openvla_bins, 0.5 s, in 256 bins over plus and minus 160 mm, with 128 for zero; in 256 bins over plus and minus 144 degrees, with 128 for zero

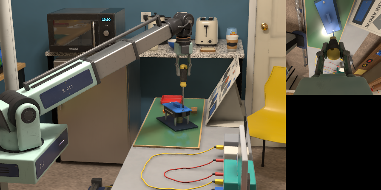R 180 -102 2116, 3 96 29, 99 -6 12, 32. Base. Camera 779, -2 -96 -28

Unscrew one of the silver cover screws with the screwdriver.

128 136 130 128 110 123 0 128 128 128
